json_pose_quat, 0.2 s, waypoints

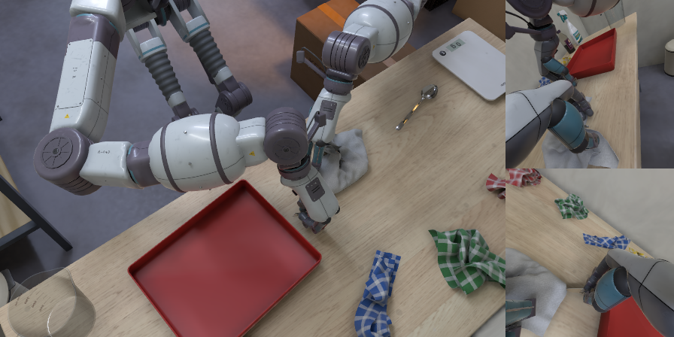R 805 -128 883, -18 0 -98, 98 5 -18, 0, tips 22 47 153, 29 66 155, 6 59 149. L 676 -4 871, 0 0 -100, -63 78 0, 41, tips 21 -27 153, 30 -88 155, 6 -88 154. Base. Camera 1069 -467 1790, -41 29 -87, 58 82 0
{"right": {"position": [0.805, -0.128, 0.883], "rotation": [0.062, -0.688, -0.721, 0.062], "gripper": 0.000, "thumb": [0.022, 0.047, 0.153], "index": [0.029, 0.066, 0.155], "middle": [0.006, 0.059, 0.149]}, "left": {"position": [0.676, -0.004, 0.871], "rotation": [0.001, 0.332, -0.943, 0.002], "gripper": 0.041, "thumb": [0.021, -0.027, 0.153], "index": [0.030, -0.088, 0.155], "middle": [0.006, -0.088, 0.154]}, "base": [0.000, 0.000, 0.000]}

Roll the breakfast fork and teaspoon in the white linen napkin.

{"right": {"rotation": [0.063, -0.688, -0.721, 0.062], "thumb": [0.023, 0.077, 0.140], "index": [0.029, 0.050, 0.149], "middle": [0.007, 0.046, 0.141]}, "left": {"gripper": 0.040, "thumb": [0.021, -0.028, 0.153], "middle": [0.006, -0.089, 0.155]}}
